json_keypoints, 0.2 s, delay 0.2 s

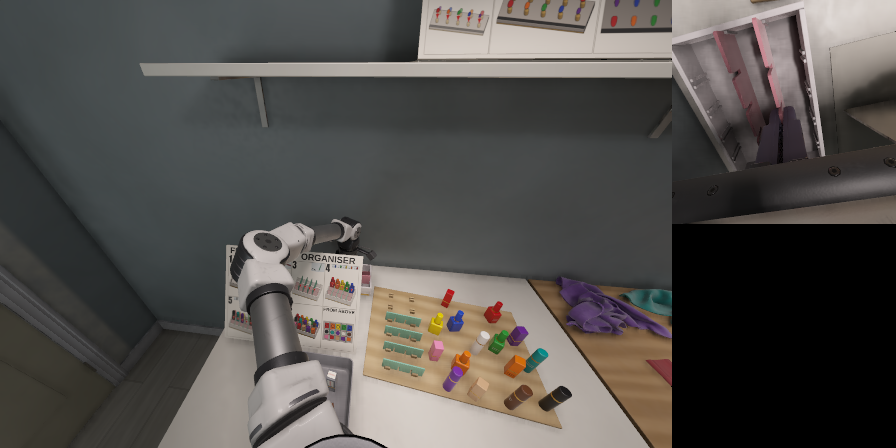R 849 26 60, 0 -1 -100, -100 3 0, 2. Base. Camera 257 9 712, 82 8 -57, 10 -99 0
{"arm": {"points": [849.4, 26.4, 180.5, 860.4, 25.4, 60.5, 838.6, 26.0, 60.5]}, "base": [0.0, 0.0, 0.000]}

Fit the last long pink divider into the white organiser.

{"arm": {"points": [850.2, 26.4, 166.7, 860.2, 25.5, 46.7, 840.2, 26.0, 46.7]}, "base": [0.0, -0.2, 0.000]}
